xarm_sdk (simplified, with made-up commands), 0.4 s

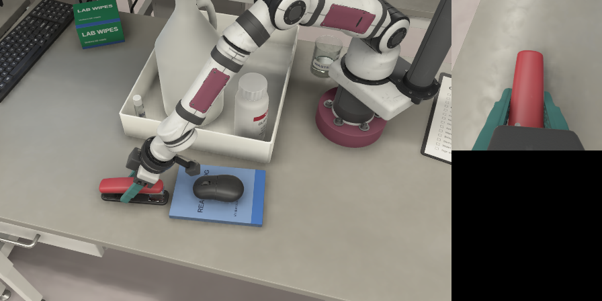R 556 -129 30, 39 -34 -86, -66 -75 0, 35. Camera 682 401 826, -36 -49 -79, -81 59 0
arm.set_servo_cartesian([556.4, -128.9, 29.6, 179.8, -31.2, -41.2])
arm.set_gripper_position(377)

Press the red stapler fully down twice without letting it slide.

arm.set_servo_cartesian([556.0, -128.6, 33.6, 179.8, -31.1, -41.1])
arm.set_gripper_position(579)
